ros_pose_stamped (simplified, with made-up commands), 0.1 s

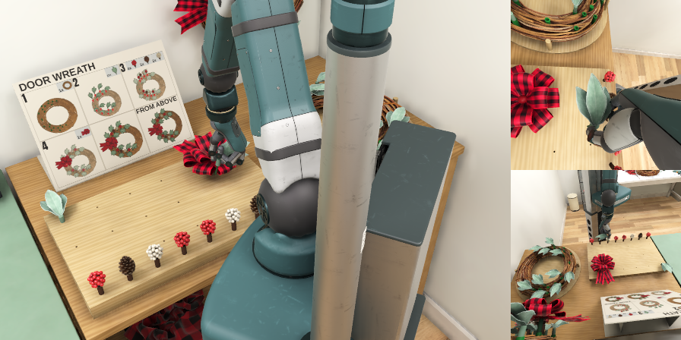R 366 -266 152, 59 14 -80, -78 -18 -60, 0, tips 19 50 119, 17 71 108, 6 43 74. Base. Camera -165 583 940, 34 -69 -64, -91 -42 -3
pose: {position: {x: 0.3663, y: -0.2657, z: 0.1517}, orientation: {x: -0.743, y: 0.589, z: -0.197, w: 0.249}}
gripper: {position: 0.0000}
thumb: {thumb_x: 0.0189, thumb_y: 0.0496, thumb_z: 0.1193}
index: {index_x: 0.0166, index_y: 0.0708, index_z: 0.1085}
middle: {middle_x: 0.0064, middle_y: 0.0434, middle_z: 0.0743}
base: {forward: 0.0000, left: 0.0000, turn_left: 0.000}

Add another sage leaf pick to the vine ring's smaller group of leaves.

pose: {position: {x: 0.3252, y: -0.3117, z: 0.1506}, orientation: {x: -0.669, y: 0.673, z: -0.223, w: 0.224}}
thumb: {thumb_x: 0.0203, thumb_y: 0.0572, thumb_z: 0.1156}
index: {index_x: 0.0170, index_y: 0.0675, index_z: 0.1071}
middle: {middle_x: 0.0064, middle_y: 0.0434, middle_z: 0.0739}
